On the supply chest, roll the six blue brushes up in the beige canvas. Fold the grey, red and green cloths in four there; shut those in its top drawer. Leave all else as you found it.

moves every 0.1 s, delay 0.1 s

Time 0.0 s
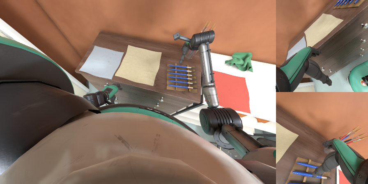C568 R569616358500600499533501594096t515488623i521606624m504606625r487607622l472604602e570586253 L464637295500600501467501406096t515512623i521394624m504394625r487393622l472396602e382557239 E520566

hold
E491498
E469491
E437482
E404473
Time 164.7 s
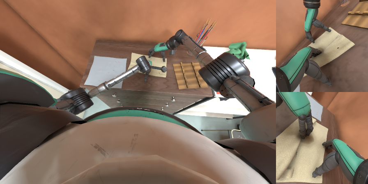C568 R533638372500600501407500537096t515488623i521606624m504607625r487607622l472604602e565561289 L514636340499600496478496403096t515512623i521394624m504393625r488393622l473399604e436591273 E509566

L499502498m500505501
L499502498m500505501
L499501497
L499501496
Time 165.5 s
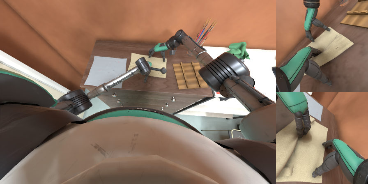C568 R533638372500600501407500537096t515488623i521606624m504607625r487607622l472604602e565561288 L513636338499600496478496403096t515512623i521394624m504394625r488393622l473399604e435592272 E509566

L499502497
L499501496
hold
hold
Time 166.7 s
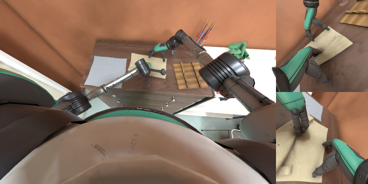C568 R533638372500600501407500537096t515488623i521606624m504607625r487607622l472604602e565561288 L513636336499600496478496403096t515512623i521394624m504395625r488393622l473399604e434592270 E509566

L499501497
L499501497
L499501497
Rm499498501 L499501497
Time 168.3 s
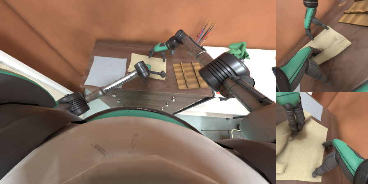C568 R533638372500600501407500537096t515488623i521606624m504606625r487607622l472604602e565561288 L512636333499600496478496403096t515512623i521393624m504395626r488393622l473398604e432593269 E509566

hold
Li500505502m500499500
Rm498499501 Lm500498500
L500501500i500505502
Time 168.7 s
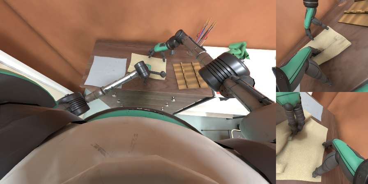C568 R533638372500600501407500537096t515488623i521606624m504607625r487607622l472604602e565561288 L512636333499600496478496403096t515512623i521394624m504395626r488393622l472398604e432593269 E509566

L500499503
L501497506i500506502
L502497507500500500500
L502497508501500500500i500502501
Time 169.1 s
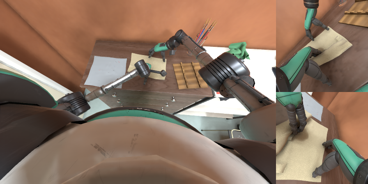C568 R533638372500600501407500537096t515488623i521606624m504606625r487607622l472604602e565561289 L512635334499600496478495403096t515512623i521398625m504394626r488393622l472398604e433593269 E509566

L501497507502500500500i500499500
Rm499499501 L501495505503500499500i500497499
L501494504504500499500i500496499
L500494503504500499500i500496499
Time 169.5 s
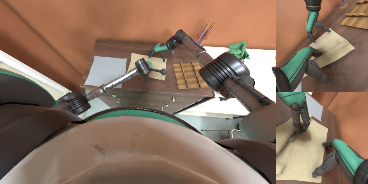C568 R533638372500600501407500537096t515488623i521606624m504606625r487607622l472604602e565561289 L513633336500600499478499403096t515512623i521398626m504394626r488393622l472398603e433592270 E509566

L500493502503500499500
L500493502503500499500
hold
hold
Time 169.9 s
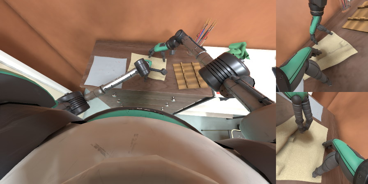C568 R533638372500600501407500537096t515488623i521606624m504607625r487607622l472604602e565561289 L513630337501600504478504403096t515512623i521396625m504394626r488393622l472398603e432592270 E509566

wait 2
Rm500498501
hold
L501500501
hold
L500500501
hold
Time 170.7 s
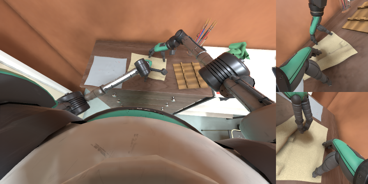C568 R533638372500600501407500537096t515488623i521606624m504606625r487607622l472604602e565561289 L513630337501600504478504403096t515512623i521396625m504394626r488393622l472398603e432592270 E509566

R500502499 L500499501
R500494499m499498500 L500493500
R501486499m499499500 L500489498
R503483498m500501500 L499491495502500500500
R505484496499501500500 L499496493504500500500
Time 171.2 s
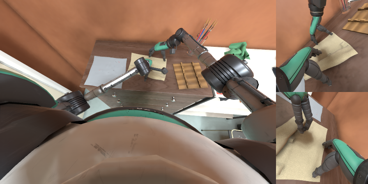C568 R534635372502600500407501537096t515488623i521606624m503605626r487607622l472604602e568562287 L513628337501600504478504403096t515512623i521396625m504394626r488393622l472398603e432592270 E509566

R510487494m501501500 L500499492504500499500
R515488492500501500500 L499500491504500499500
R521490488 L499501490505500499500
R527492485499501500500 L500501489505500499500
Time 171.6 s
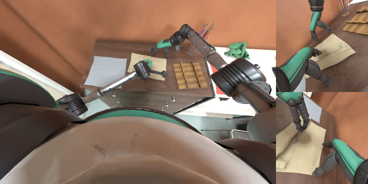C568 R538629370502600500408502539096t515488623i521606624m504606626r487607622l472604602e577563284 L513627334502599510478510403096t515512623i521396625m504394626r488393622l472398603e430593267 E509566

R532494483 L501500489505500499500
R534496482499501501500 L501500488504500499500
R530497484 L500500489503500499500
R523499487e519498487 L500500492502500500500
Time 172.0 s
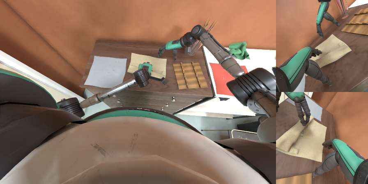C568 R551626363502600499408502540096t515488623i521606624m504606626r487607622l472604602e590565276 L513627329504598517478518404096t515512623i521396625m504394626r488393622l472398603e427594263 E509566

R512499493 L500500496501500500500
hold
hold
hold
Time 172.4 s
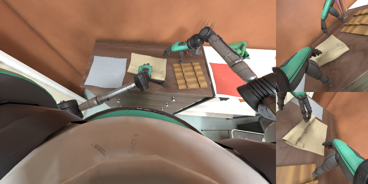C568 R557625359501600499408502540096t515488623i521606624m504606626r487607622l472604602e595564272 L513627327504598519478520404096t515512623i521396625m504394626r488393622l472398603e427594261 E509566

Lt501500500i500498499
Lt520488503i501490496m500496499
Lt550458496i503479490m500483496r499492497l498496498
Lt558429477i505467479m500469489r498481491l495493496
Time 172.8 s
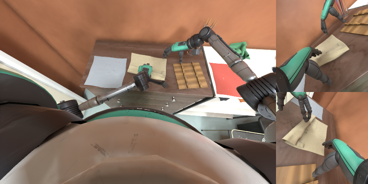C568 R557626359501600499408502540096t515488623i521606624m504606626r487607622l472604602e595564272 L513627327504598519478519404096t521510624i521395624m504393625r488393622l472398603e427594261 E509566

Lt532413458i505471477m500462481r496475487l492487490
Lt494425457i503481482m500476486r496477485l490482483
Lt479455473i501493492m500489491
Lt481479488i500496496m500494493r499491492l496492491
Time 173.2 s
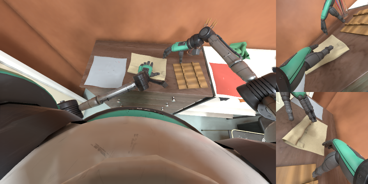C568 R557626359501600499408502540096t515488623i521606624m504606626r487607622l472604602e595564272 L513627327504598519478519404046t575417587i526361602m504352609r484366609l465385595e427594261 E509566

Lt491493496i500497496r499493493
L500500500501500500500t495497499l499500499
L499503499503500499500i501497496m500499499l499498498
L499506498505500498500t499499500i501497496e493498496
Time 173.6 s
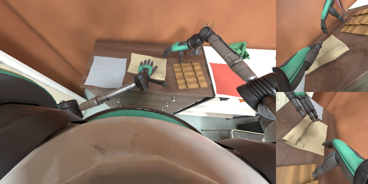C568 R557626359501600499408502540096t515488623i521606624m504606626r487607622l472604602e595564272 L513627327504598520478520405029t557397575i526359600m504347602r482356599l461379588e427594261 E509566

L498509498507500497500
L498511498508500497500t501500499r500500499l500500499
L499514497508500497500t497499500l500500499
L499515497509500497500t498499500l500500499
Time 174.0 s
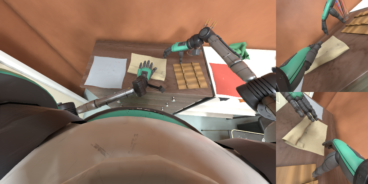C568 R557626359501600499408502540096t515488623i521606624m504606626r487607622l472604602e595564272 L513632326508595530479531407029t556396574i527359600m504346602r482356598l461379588e423594257 E509566

L499517497509500497500t499500500l500499499
L499518497507500497500t501500500l500499499
L499520498504500498500
L499520499l500499498
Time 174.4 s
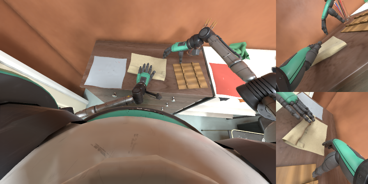C568 R557626359501600499408502540096t515488623i521606624m504606626r487607622l472604602e595564272 L513638326512591540480542411028t555396574i527359600m504346602r482355597l461379588e422595253 E509566

L500518499l499498497
L500513499
L500507499
hold
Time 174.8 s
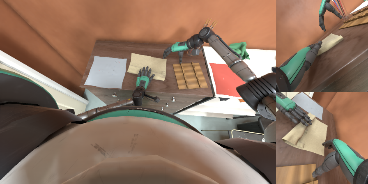C568 R557626359501600499408502540096t515488623i521606624m504606626r487607622l472604602e595564272 L512646325512590541480543412028t555396574i527359600m504346602r482355597l460379588e423595252 E509566

Ll500498497
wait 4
L500499500
hold
L500499500
hold
hold
hold
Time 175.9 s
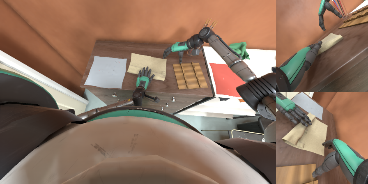C568 R557626359501600499408502540096t515488623i521606624m504606626r487607622l472604602e595564272 L512646325512590541480543412028t555396574i527359600m504346602r482355597l461380588e424595252 E509566

hold
L500500499
L500501499
hold
L500501500
L500501500
L500501500
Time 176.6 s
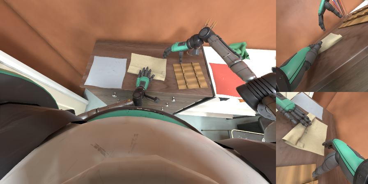C568 R557626359501600499408502540096t515488623i521606624m504606626r487607622l472604602e595564272 L512647325512590541480543412028t555396574i527359600m504346602r482355597l461380588e424595252 E509566

L500501500
L500501500
L500501500
L500501500
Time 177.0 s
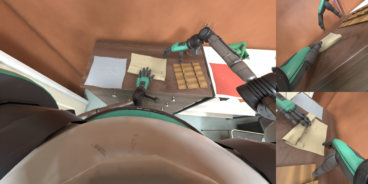C568 R557626359501600499408502540096t515488623i521606624m504606626r487607622l472604602e595564272 L513647325512590541480543412028t555396574i527359600m504346602r482355597l461380588e424595252 E509566

L500501500
L500501500
hold
hold
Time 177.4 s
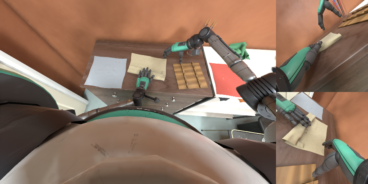C568 R557626359501600499408502540096t515488623i521606624m504606626r487607622l472604602e595564272 L513648325512590541480543412028t555396574i527359600m504346602r482355597l461380588e424596252 E509566

hold
L500500500
L500501500
hold
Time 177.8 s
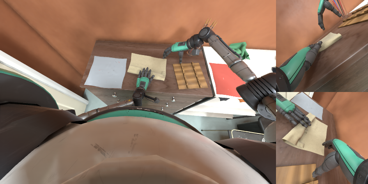C568 R557626359501600499408502540096t515488623i521606624m504606626r487607622l472604602e595564272 L513648325512590541480543412028t555396574i527359600m504346602r482355597l461380588e424596252 E509566

L500501499i500497496
hold
hold
L499501500i500497495
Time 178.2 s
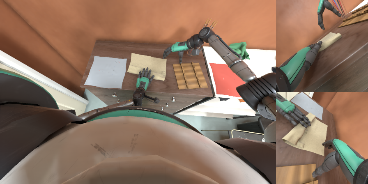C568 R557626359501600499408502540096t515488623i521606624m504606626r487607622l472604602e595564272 L513648325512590541480543412029t555396574i527359600m504346602r482355597l461380588e424596251 E509566

Li500496495
Li500496494
L500500500i500498497
Ll499497496
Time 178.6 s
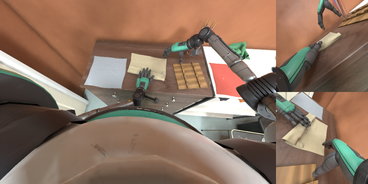C568 R557626359501600499408502540096t515488623i521606624m504606626r487607622l472604602e595564272 L512649325512590541480543412029t555396574i526357597m504346602r482355597l461379588e424596251 E509566

hold
Li501498498
L501500501
L501500502i501498497l500498498
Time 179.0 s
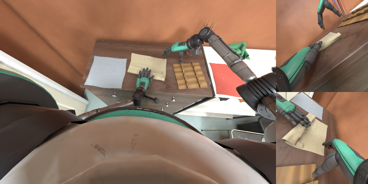C568 R557626359501600499408502540096t515488623i521606624m504606626r487607622l472604602e595564272 L512649325512590541480543412029t555396574i526357598m504346602r482355597l461379587e424596251 E509566

L501500503i500498497
L501501504l500500499
L501501504i500498498l500500499
L501501504
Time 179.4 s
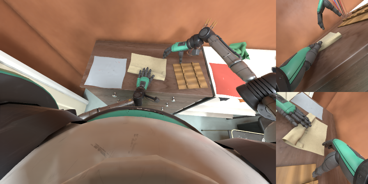C568 R557626359501600499408502540096t515488623i521606624m504606626r487607622l472604602e595564272 L513649326512590541480543412029t555396574i527357598m504346602r482355597l461378586e425596252 E509566

L501500504i500498497
L501500503
L500501503i500501500
L500501504i500501501
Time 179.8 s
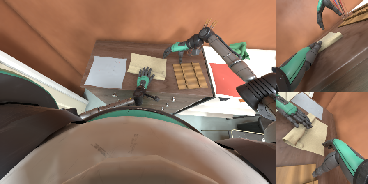C568 R557626359501600499408502540096t515488623i521606624m504606626r487607622l472604602e595564272 L513649328512590541480543412030t555396574i527355595m504346602r482355597l461377585e426596253 E509566

L501501504
L501501504
L501501504l500501501
L500501504
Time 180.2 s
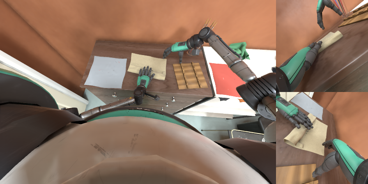C568 R557626359501600499408502540096t515488623i521606624m504606626r487607622l472604602e595564273 L514650330512590542480543412029t556396574i527356596m504346602r482355597l461377585e427596254 E509566

L500501504l500501502
L500501503l499500501
L501501503t500501501
L501501504
